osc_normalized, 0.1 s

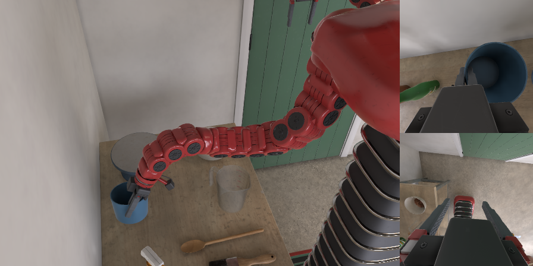R 679 6 1312, 0 0 -100, 0 -100 0, 80. L 100 782 1029, -12 47 -87, 99 -1 -14, 6. Camera -625 695 2047, 71 -15 -69, -21 -98 0

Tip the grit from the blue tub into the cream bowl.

[0.000, 0.000, 0.000, 0.000, 0.000, 0.000, -1.00, -0.045, 0.046, -0.091, -0.018, -0.089, 0.035, 1.00]
